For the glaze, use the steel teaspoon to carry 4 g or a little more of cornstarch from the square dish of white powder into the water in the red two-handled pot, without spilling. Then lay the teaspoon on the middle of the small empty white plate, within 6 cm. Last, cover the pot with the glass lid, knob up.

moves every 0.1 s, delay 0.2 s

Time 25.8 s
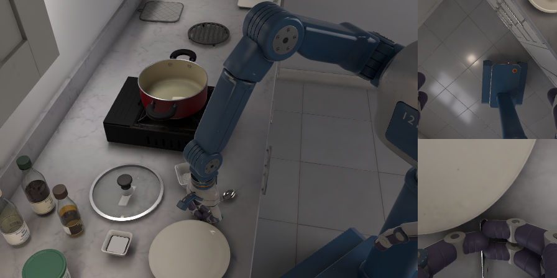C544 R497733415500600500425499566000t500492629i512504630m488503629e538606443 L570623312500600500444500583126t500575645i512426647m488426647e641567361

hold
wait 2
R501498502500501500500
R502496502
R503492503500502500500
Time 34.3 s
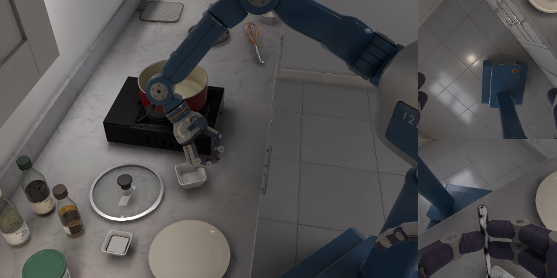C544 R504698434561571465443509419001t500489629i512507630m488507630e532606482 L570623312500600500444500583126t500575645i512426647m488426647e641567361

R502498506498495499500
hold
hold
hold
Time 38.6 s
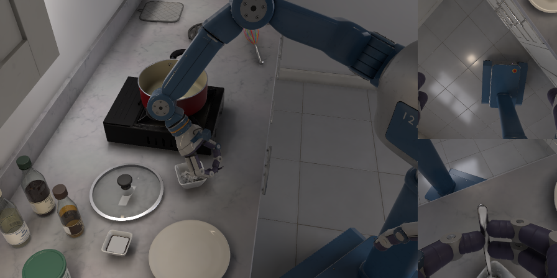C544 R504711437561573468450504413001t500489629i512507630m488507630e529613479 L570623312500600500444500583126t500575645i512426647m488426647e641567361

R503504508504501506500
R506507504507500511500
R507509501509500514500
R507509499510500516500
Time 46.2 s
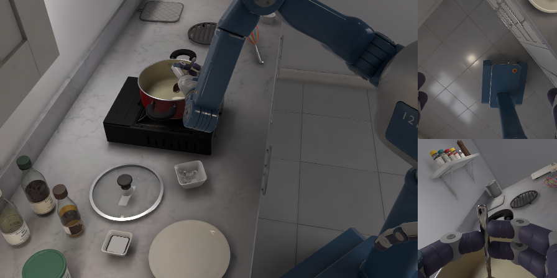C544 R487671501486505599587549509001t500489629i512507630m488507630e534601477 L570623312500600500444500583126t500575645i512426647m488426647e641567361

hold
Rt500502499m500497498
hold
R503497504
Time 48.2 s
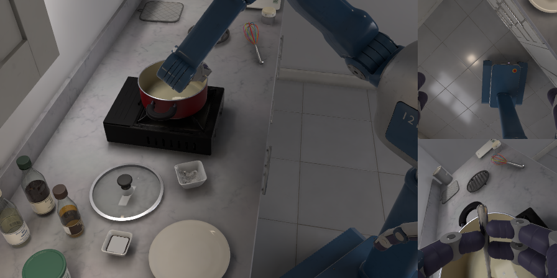C544 R490664497516553583572551453001t500489629i512507630m488507630e544590489 L570623312500600500444500583126t500575645i512426647m488426647e641567361

R510493482482518507500
R510496473483519504500
R510498464483520500500
R509500457482520497500
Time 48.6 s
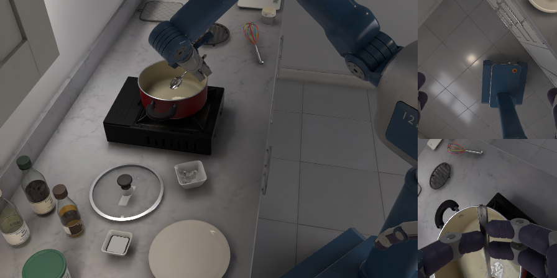C544 R494662488528574561552542425001t500489629i512507630m488507630e547588493 L570623312500600500444500583126t500575645i512426647m488426647e641567361

R509502453482520496500
R510506453483521495500
R511511455485522495500
R511518461489523495500
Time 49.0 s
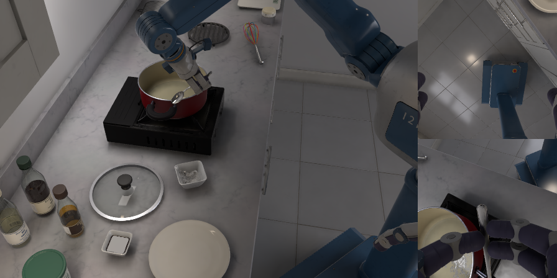C544 R497664468545584530529518406001t500489629i512507630m488507630e545588486 L570623312500600500444500583126t500575645i512426647m488426647e641567361

R511526465492524493500
R511535470495525492500
R510541474497526491500
R510545477497527490500
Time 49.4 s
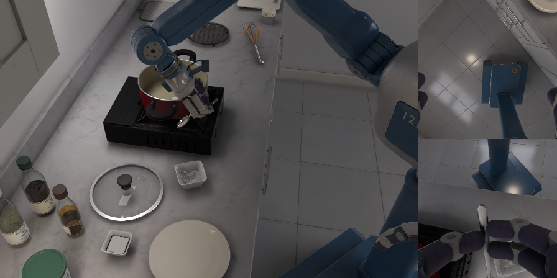C544 R500672453556582506502506400001t500489629i512507630m488507630e541591482 L570623312500600500444500583126t500575645i512426647m488426647e641567361

R509544480497526491500
R508540483498524492500
R507532488498520493500
R506524492498515495500
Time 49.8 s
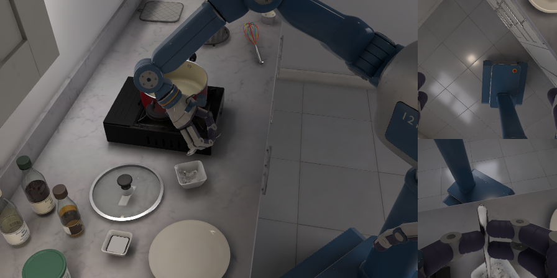C544 R503691440565573478463504407001t500489629i512507630m488507630e533603480 L569623312500600500444500583126t500575645i512426647m488426647e641567361

R505515496499510497500
R504507500
R503501502500502500500
hold
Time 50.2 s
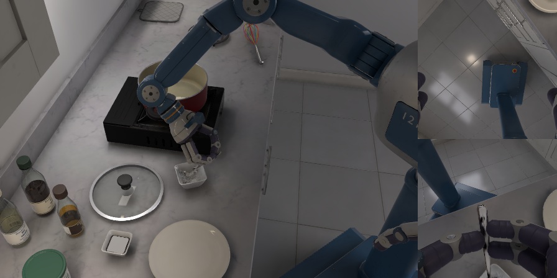C544 R504698436565569467450505413001t500489629i512507630m488507630e531608481 L570623312500600500444500583126t500575645i512426647m488426647e641567361

R503498503
hold
R502499503
R502503502
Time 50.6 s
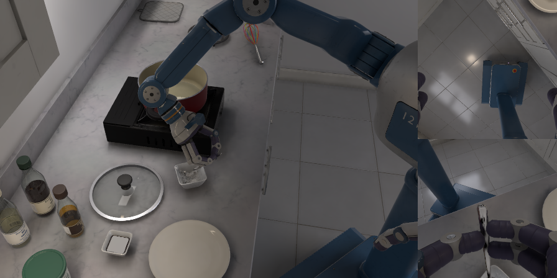C544 R504699436564569467450505414001t500489629i512507630m488507630e531608481 L570623312500600500444500583126t500575645i512426647m488426647e641567361

R503508501500499500500
R503515502
R503521502
R502521503
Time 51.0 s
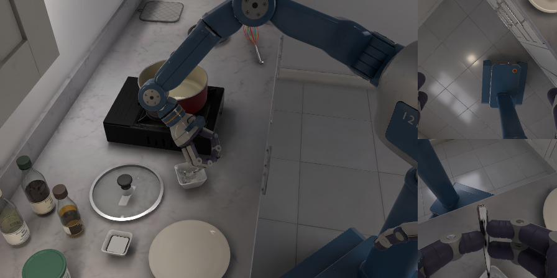C544 R504702436565569467451504413001t500489629i512507630m488507630e530610479 L570623312500600500444500583126t500575645i512426647m488426647e641567361

R501518503
R501512506
R501507509501500501500
R501503512502500502500
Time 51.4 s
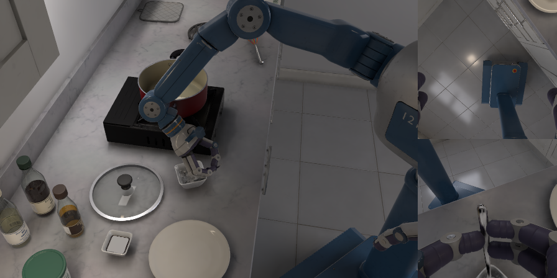C544 R504711436565569467451504413001t500489629i512507630m488507630e528615476 L569623312500600500444500583126t500575645i512426647m488426647e641567361

R502502512503501504500
R504503508505501508500
R506506504508500512500
R507509501509500515500
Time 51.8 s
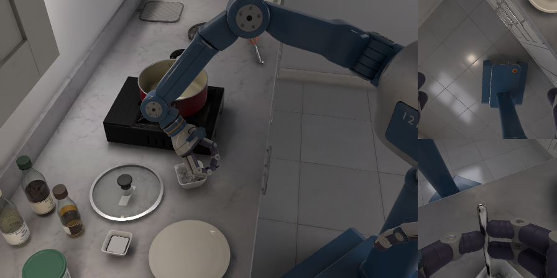C544 R503712439562572469451505413001t500489629i512507630m488507630e528615478 L570623312500600500444500583126t500575645i512426647m488426647e641567361

R507509499509501516500
R504508498508501514500
R500507498507500512500
R497507498507500511500
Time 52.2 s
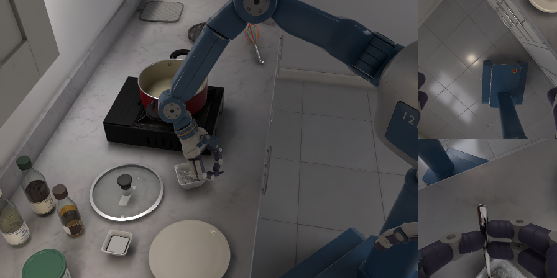C544 R505717438544587479450504414001t500489629i512507630m488507630e532606480 L570623312500600500444500583126t500575645i512426647m488426647e641567361

R496505498507500510500
R499502499505501509500
R503498500503501506500
R505493501500500500500
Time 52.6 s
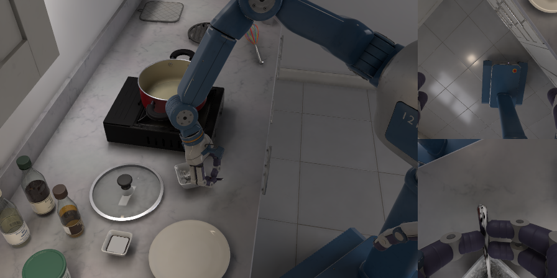C544 R503720436530594487449504414001t500489629i512507630m488507630e533603476 L569623312500600500444500583126t500575645i512426647m488426647e641567361

R505490500497500494500
R505488500495500490500
R503488500494500488500
R501488501492501486500
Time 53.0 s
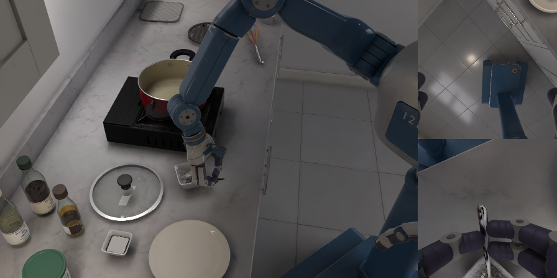C544 R504718434534593485450504414001t500489629i512507630m488507630e534602476 L570623312500600500444500583126t500575645i512426647m488426647e641567361

R500489503492501485500
R498490505492501484500
R496491506492500485500
R494493505493500488500
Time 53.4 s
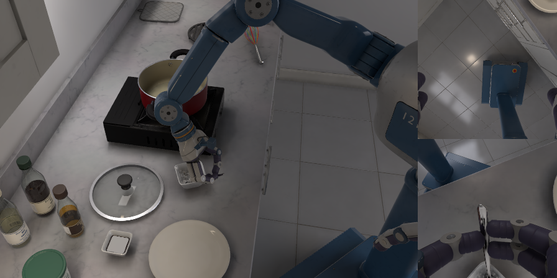C544 R504713434552582475450505413001t500489629i512507630m488507630e531607476 L570623312500600500444500583126t500575645i512426647m488426647e641567361

R493497503495501492500
R496501502500501499500
R499505501504500506500t500503498m500498499
R504507500507500512500
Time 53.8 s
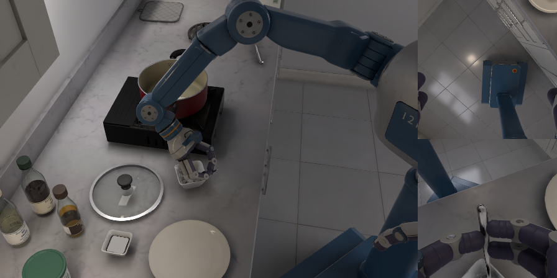C544 R501712434563571468451505413001t500489629i512507630m488507630e527616473 L569623312500600500444500583126t500575645i512426647m488426647e641567361

R507508500508501514500
R508509501509501515500
R507510503509500515500
R505509506508500514500
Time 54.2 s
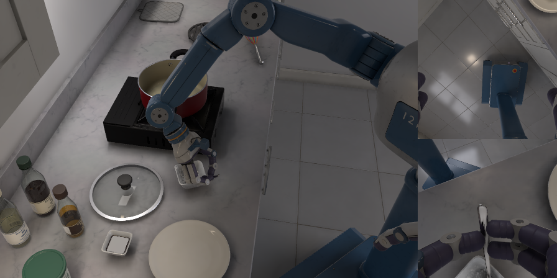C544 R502715433551582475450505413001t500489629i512507630m488507630e529611473 L570623312500600500444500583126t500575645i512426647m488426647e641567361

R504507509507501512500
R503505511506501511500
R502503511507500511500
R501502508509500513500
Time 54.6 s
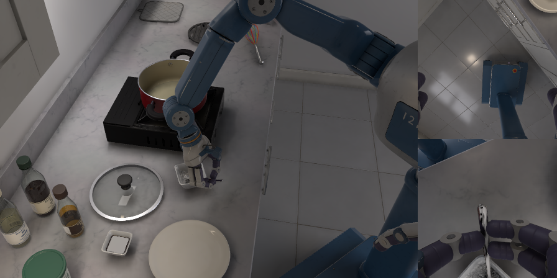C544 R503720435532593485449504414001t500489629i512507630m488507630e533603476 L570623312500600500444500583126t500575645i512426647m488426647e641567361

R500502506510500515500
R500501505510500516500
R500500506510501516500
R501501506510501517500
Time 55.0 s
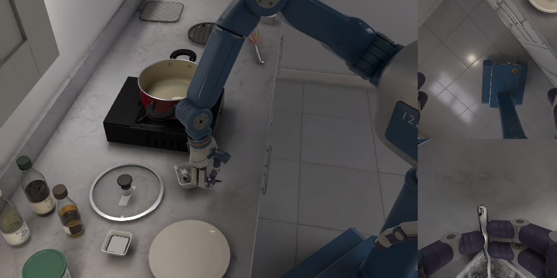C544 R502722437516599495449504414001t500489629i512507630m488507630e535599474 L570623312500600500444500583126t500575645i512426647m488426647e641567361

R502502505510500516500
R504503504510500516500
R505504503509501516500
R506504502507501514500
